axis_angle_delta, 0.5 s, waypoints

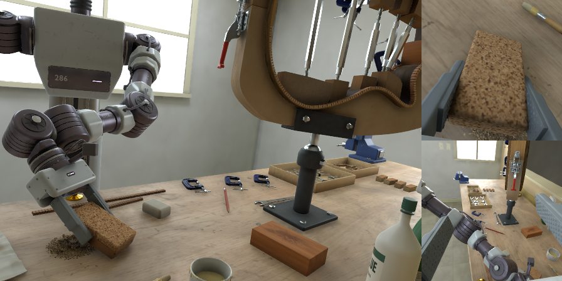R 435 -188 477, 6 100 -7, 94 -3 34, 104. L 666 0 28, 52 53 -67, 72 -69 1, 61. Camera 1219 -80 326, -87 45 -20, 43 89 12

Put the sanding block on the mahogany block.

right position: 0.0 0.0 0.0; rotation: -0.62 -0.78 -0.04 0.1
left position: -0.1 0.1 0.1; gripper: 5.1
